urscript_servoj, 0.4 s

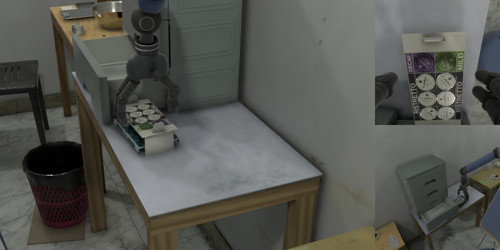R joints 81 40 -104 112 -71 -12 -16, 645 -158 83, 0 7 -100, -100 7 1, 125, tips 0 -76 177, 15 71 178, -15 71 179. Torso joints 787. Base. Camera 224 -1342 695, 37 81 -46, 91 -42 0
servoj([1.4188, 0.7057, -1.8077, 1.9588, -1.2313, -0.2119, -0.2816])
rq_move(46)
set_thumb([0.000, -0.076, 0.177])
set_index([0.015, 0.071, 0.178])
set_middle([-0.015, 0.071, 0.179])
set_torso([0.787])
set_base([0.000, 0.000, 0.0000])

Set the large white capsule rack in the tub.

servoj([1.3918, 0.6694, -1.7700, 1.9618, -1.2841, -0.2698, 0.4105])
rq_move(27)
set_thumb([0.000, -0.080, 0.177])
set_index([0.015, 0.079, 0.178])
set_middle([-0.015, 0.078, 0.178])
set_base([0.000, 0.000, -0.0002])
